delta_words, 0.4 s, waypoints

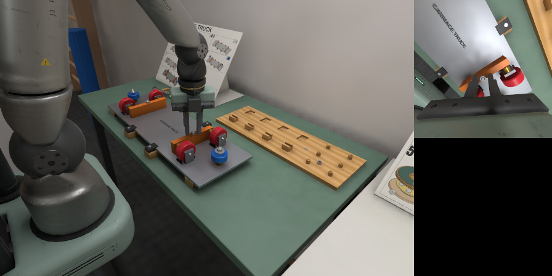R -36 372 610, 0 100 0, 98 0 18, 22. Base. Camera 423, 1 55 84, 100 -1 0

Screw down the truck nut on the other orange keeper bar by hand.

R right 0 ccw 51
